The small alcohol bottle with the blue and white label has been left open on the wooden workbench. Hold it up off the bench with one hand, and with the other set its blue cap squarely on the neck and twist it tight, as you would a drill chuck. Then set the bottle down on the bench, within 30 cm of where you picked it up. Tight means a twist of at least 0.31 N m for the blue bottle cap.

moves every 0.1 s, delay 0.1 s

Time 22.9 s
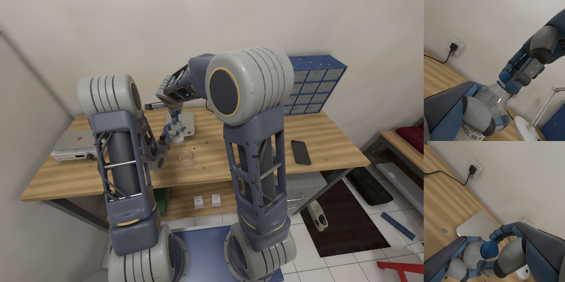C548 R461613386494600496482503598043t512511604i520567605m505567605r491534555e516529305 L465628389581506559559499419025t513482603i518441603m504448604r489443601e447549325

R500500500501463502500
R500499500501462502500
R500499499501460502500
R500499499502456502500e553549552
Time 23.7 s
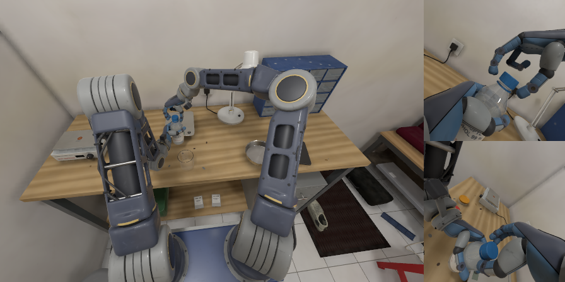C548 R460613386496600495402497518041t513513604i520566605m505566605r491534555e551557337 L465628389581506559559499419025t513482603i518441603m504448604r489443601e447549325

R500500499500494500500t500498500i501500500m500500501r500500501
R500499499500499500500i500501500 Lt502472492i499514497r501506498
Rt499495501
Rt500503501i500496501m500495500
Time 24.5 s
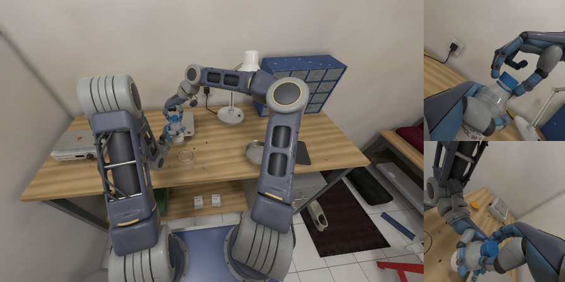C548 R460613386496600494400496501029t513518605i520560605m505560605r491534556e552562341 L465628389581506559559499419025t513482603i517441603m504448604r489443601e447549325

Rt500500499i500495500m500494500
Rt500507498i500497499m500497498r500500499
Rt502521494i499492498m499492496r500500498
Rt503533488i498487496m499487494
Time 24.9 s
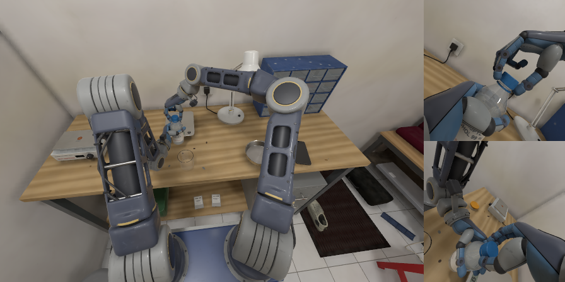C548 R460613386496600494400496501025t513518605i520556606m505556606r491534556e552562341 L465628389581506559559499419025t513482603i517441603m504448604r489443601e447549325

Rt504535485i498485494m499484493r500500498
R500498499500501500500i498484494r500500498
R500498499500506500500t504533486r500500498
R500499499500512499500r500500498
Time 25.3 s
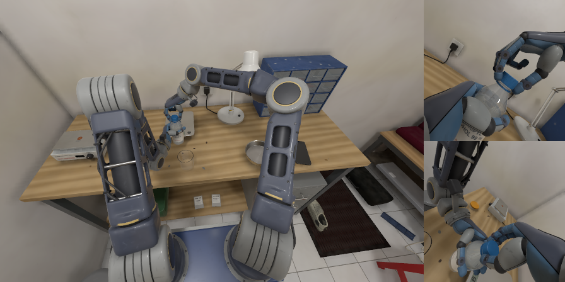C548 R460613386496600494400496502021t513522604i521556605m504556605r491534553e552562341 L465628389581505559559499419024t513482603i517441603m504448604r489443601e447549325

R500499499499520499500r500500498
R500499499499527499500 Lt501473493
R500499499499531498500r500500498
R500499499499534498500
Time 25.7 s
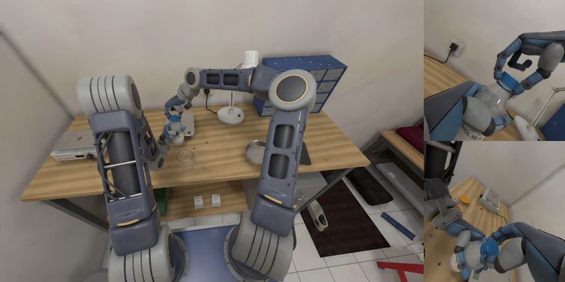C548 R460614386496600494405498530021t512522604i521555605m504556605r491534551e550552334 L465628389581506559559499419025t513482603i517441603m504448604r489443601e447549325

R500499499499535498500
R500499499499536499500r500501498
R500499499499536499500
R500499499499536498500
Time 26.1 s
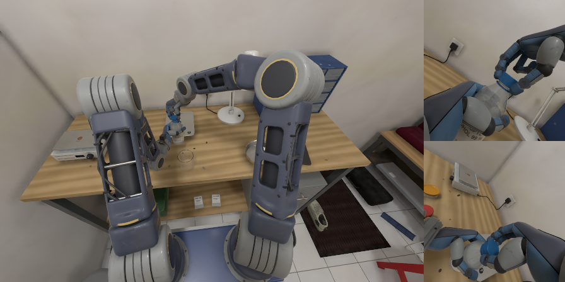C548 R460614386496600494427501568021t512522604i521555605m504556605r491534550e535536318 L465628389581505559559499419025t513482603i517441604m504448604r489443601e447549325

R500498499499536498500
R500498499499536498500i497484494r500501499e464495482
R500498499499536498500
R500499499499536498500
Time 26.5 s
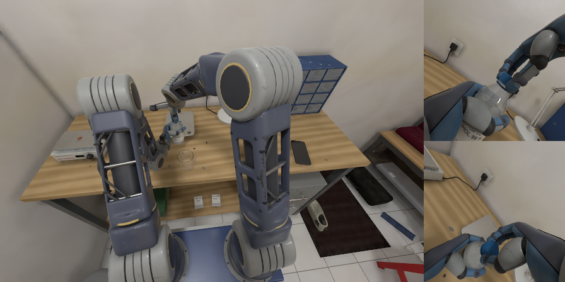C548 R461614386494600494479504598021t512522604i521555605m504556605r491536548e517530306 L465628389581505559559499419025t513482603i517441604m504448604r489443601e447549325

R500499499499536497500
R500499499499536497500
R500499499499536497500
R500499499499535498500
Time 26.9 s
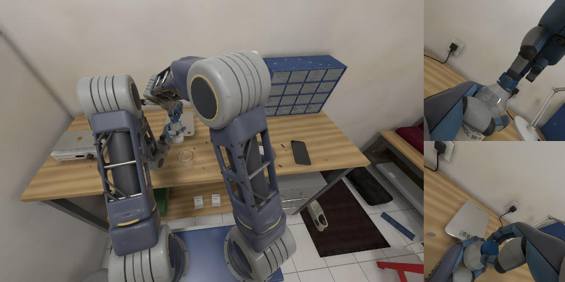C548 R461614386494600496532506595021t512522604i521555605m504556605r491536547e506532306 L465628389581506559559499419025t513482603i517441604m504448604r489443601e447549325

R500499499499531498500t508533485m500482492
R500499499499526498500
R500499498499521499500
R501499498499516499500t513533485m499481491
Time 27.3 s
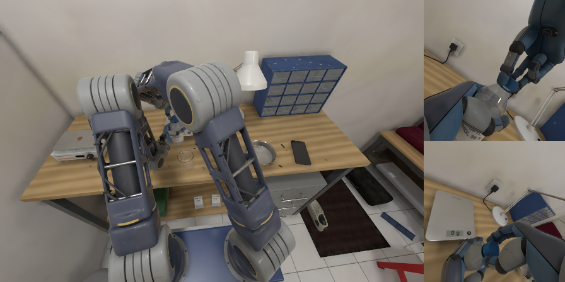C548 R460614386495600497571506570020t507523604i521554605m506557606r491536547e497538310 L465628389581506559559500419025t512482603i517441604m504448604r489443600e447549325

R501498498500509499500
R500498499500503500500
Rt516532486
hold
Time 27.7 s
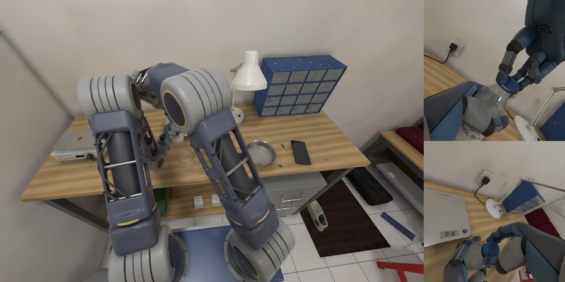C548 R460614386496600497580505559020t506523604i522554605m508558606r491536547e494540312 L465628389581506559559500419025t512482603i517441604m504448604r489443600e447549325

Rt517533485i496485494m496480490
hold
R501498499
R502497499t517533484i496484494m500481491
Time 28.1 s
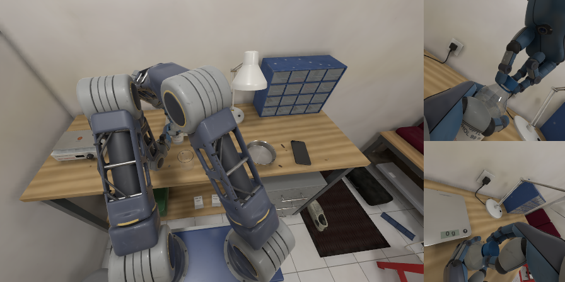C548 R460614386495600497580506560020t508523604i521554605m504557605r491536547e494540312 L465628389581506558558500419025t512482603i517441604m504448604r489443600e447549325

hold
Rm502483492
hold
hold
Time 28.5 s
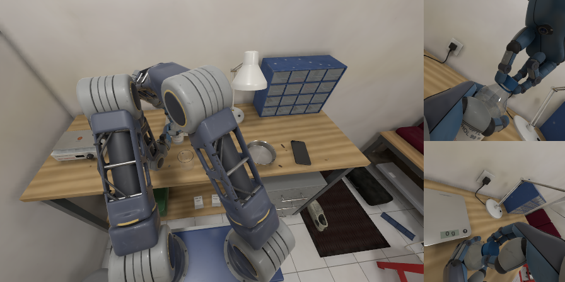C548 R461614386495600496580506560020t510522604i520555605m503556605r491536547e494540311 L465628389581506558558500419024t512482603i517441604m504448604r489443600e447549325

R500498499500500500500t508518495i498491498m499491497
Rt499500500i500499500m499499500
R501498499500500500500t499498500i500502500m498502500
R501498499t500496500i500504500m498504500 Lt503472492
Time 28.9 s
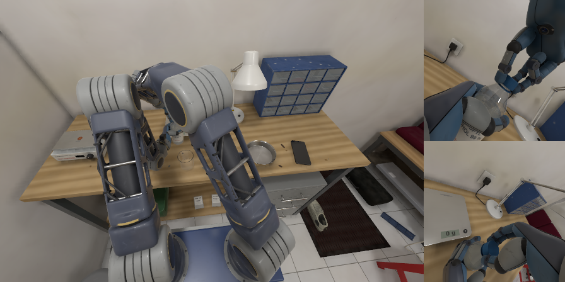C548 R461614386495600496579506561022t509521604i520555606m505557606r491536547e494540311 L465628389581506558558499419025t512482603i517441604m504448604r489443600e447549325

Rt502490499i500511499m499510499r500499502
R501497499t504479499i499521499m500519500r500498505
R504489500t503484500i500516500m501514500r500498506
R507481502501499500500t502491500r500499505 L500499498500499500500
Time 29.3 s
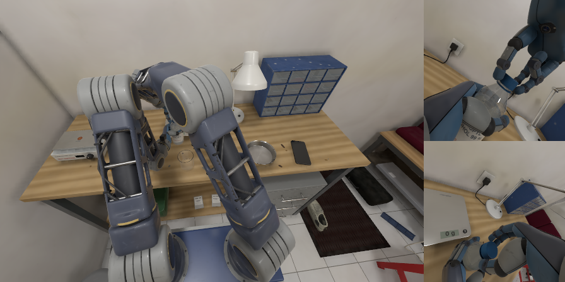C548 R461613386495600496579506560043t510511604i520566605m504567605r491535549e494540311 L465628389581506559559499419024t512482603i517441604m504448604r489443600e447549325

R509482503504495499500t501499500i500502500m501502500r500500504 L494502496501496499500
R511486503506490497500m501501500r500500502 L488506494502493498500
R513489503507487496500 L486512493502490497500
R515490504508486496500r500500501 L487517494502489497500
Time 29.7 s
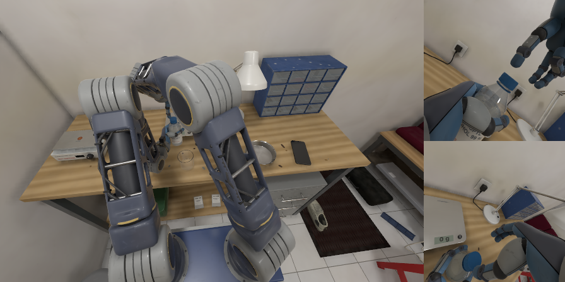C548 R464606388498600501575501567061t513502604i520576605m505575605r491534555e498536308 L462629388577503563563500423024t513482603i517441604m504448604r489443600e446551326

R516492505509485496500 L491519495502491498500
R516493505509485496500 L496518497502494498500
R516494505509485496500 L499515498
R517494505509486496500 L500511499
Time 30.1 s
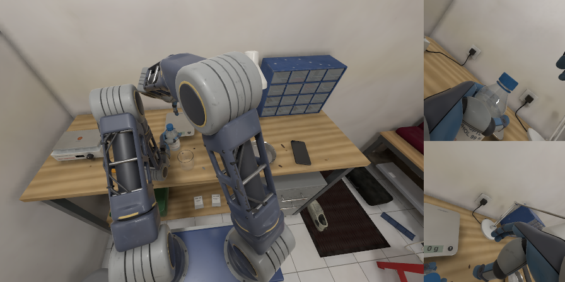C548 R471603391502599514558488581061t513503604i520576605m505576605r491534556e504531301 L458637387568499573573499432024t513482603i517441604m504448604r489443600e443560333

R518495505509486496500 L500507499
R517496505509485496500 L500504499
R518497505509485496500
R518497505509486496500
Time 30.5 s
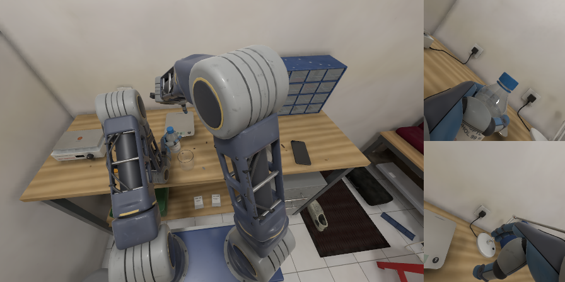C548 R478601393504597526541475588061t513503604i520576605m505576605r491534556e509527296 L458641387568498573573499432024t513482603i517441604m504448604r489443600e442564336

R517498505508486497500
R516498505508486497500
R515499504508487496500
R514500503507488496500
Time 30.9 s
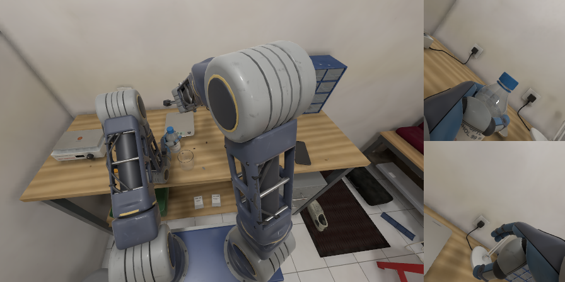C548 R486600397502592540517461590061t513503604i520576605m505576605r491534556e514525292 L458641387568498573573499432024t513482603i517441604m504449604r489443600e442564336

R512500503506490497500
R509499503505492498500
R506500502504493499500
R504500500503495499500
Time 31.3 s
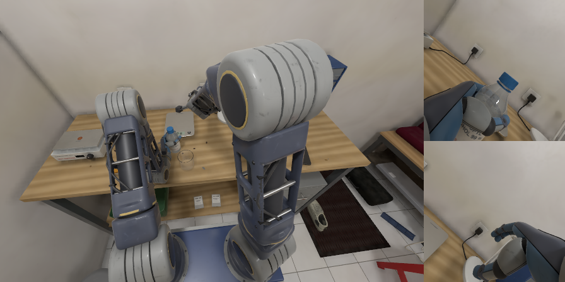C548 R491601399499588548501452588061t513503604i520576605m505576605r491534556e517524292 L458641387568498573573499432024t513482603i517441604m504449604r489443600e442564336

R502499500502497499500
R501499499
hold
R500499499
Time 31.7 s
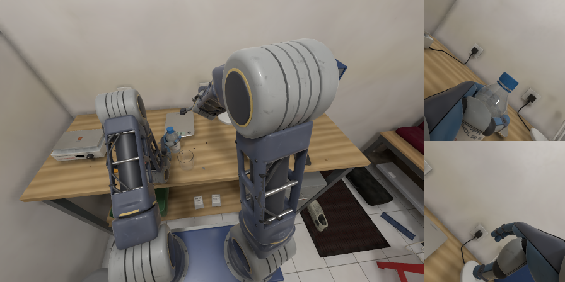C548 R492601399498587550496450586061t513503604i520576605m505576605r491534556e519524293 L458641387568498573573499432024t513482603i517441604m504449604r489443600e442564336

L500499499500500500500
hold
hold
hold
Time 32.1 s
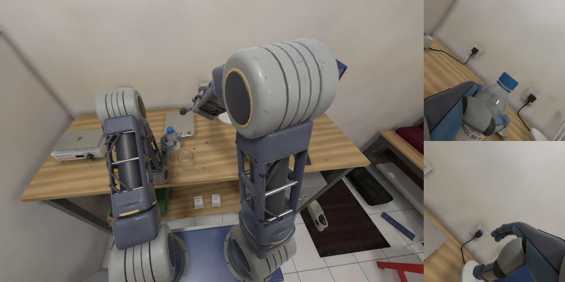C548 R492601399498587550496450586061t513503604i520576605m505576605r491534556e519524293 L458641387568498573573499432024t513482603i517441604m504449604r489443600e442564336

hold
hold
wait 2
Lt501474493i500513498m500508497
Lt500487498i500506500m500504499r500503499
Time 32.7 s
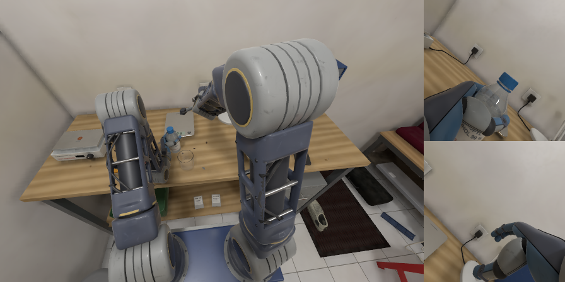C548 R492601399498587550496450586061t513503604i520576605m505576605r491534556e519524293 L458641387568498573573499432024t513482603i517441604m504449604r489443600e442564336

Lt500501500i499500500m500499500r500499500
Lt500502500i500499500m500498500r500498500
Lt500503500i500497500m500496500r500496500
Lt500510501i500488501m500486501r500489501
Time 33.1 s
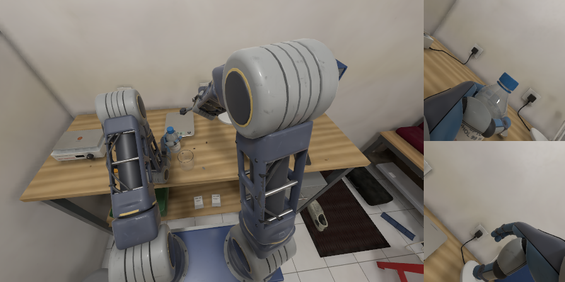C548 R492601399498587550496450586061t513503604i520576605m505576605r491534556e519524293 L458641387568498573573499432031t513486603i517438604m504447604r489441601e442564336

Lt500524500i500473500m500469500r500480501
Lt501526499m500472502r500475502
Lt500518498m500478500
Lt500506499m500489499r500490500
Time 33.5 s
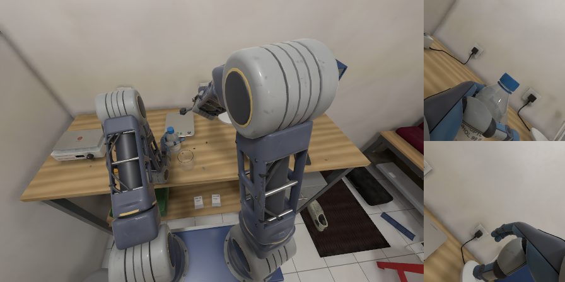C548 R492601399498587550496450586061t513503604i520576605m505576605r491534556e519524293 L458641387568498573573499432081t513509604i517413605m504418606r489418603e442564336

Lr500495499
Lt500499501
hold
hold
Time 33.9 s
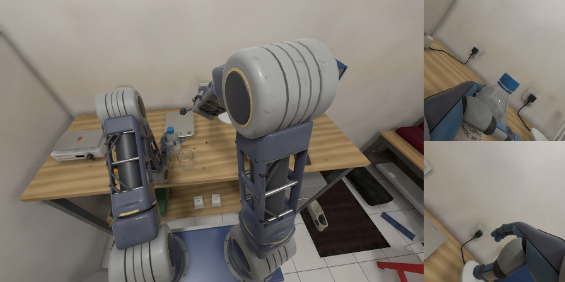C548 R492601399498587550496450586061t513503604i520576605m505576605r491534556e519524293 L458641387568498573573499432081t513511603i517411604m504410605r489411602e442564336

hold
L499496497
L497491495
L496482495
L496472496
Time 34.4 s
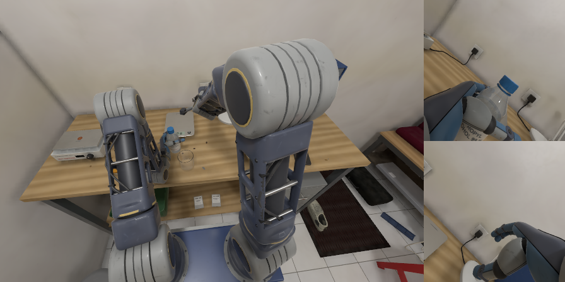C548 R492601399498587550496450586061t513503604i520576605m505576605r491534556e519524293 L457639386568498573573499432081t513511603i517411604m504410605r489411602e442563334

L494464498
L492459499
L490459498
L488462497r500499500
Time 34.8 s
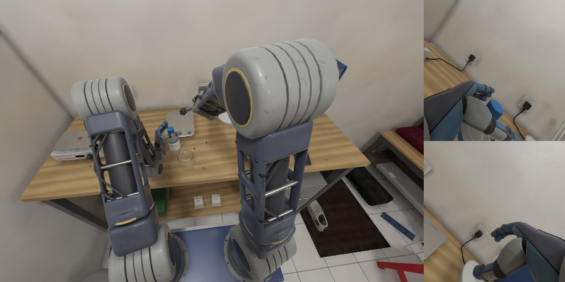C548 R492601399498587550496450586061t513503604i520576605m505576605r491534556e519524293 L454625385568498573573499432081t513511603i517411604m504410605r489411602e443549324

L486469498
L485475498
L485482498
L486487497500500500500
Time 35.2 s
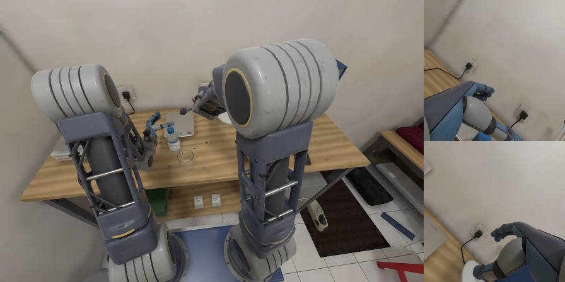C548 R492601399498587550496450586061t513503604i520576605m505576605r491534556e519524293 L449612385568498573573499432081t513511603i517411604m504410605r489410602e444538311

L490493498
hold
L500499499
hold
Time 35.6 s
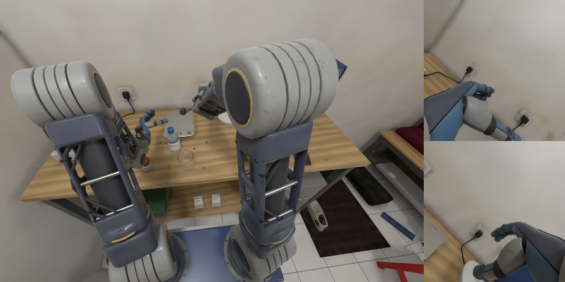C548 R492601399498587550496450586061t513503604i520576605m505576605r491534556e519524293 L444608384568498573573499432081t513511603i517411604m504410605r489410602e443536307

hold
hold
hold
hold
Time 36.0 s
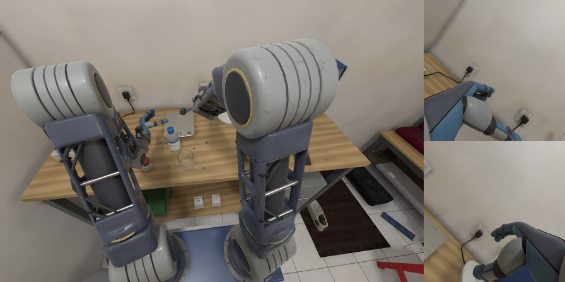C548 R492601399498587550496450586061t513503604i520576605m505576605r491534556e519524293 L444608384568498573573499432081t513511603i517411604m504410605r489410602e443536307

hold
hold
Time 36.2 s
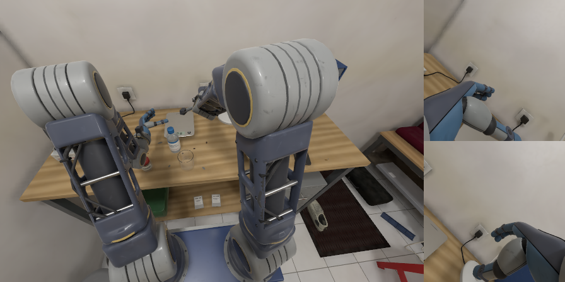C548 R492601399498587550496450586061t513503604i520576605m505576605r491534556e519524293 L444608384568498573573499432081t513511603i517411604m504410605r489410602e443536307

hold
hold
hold
hold
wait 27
done
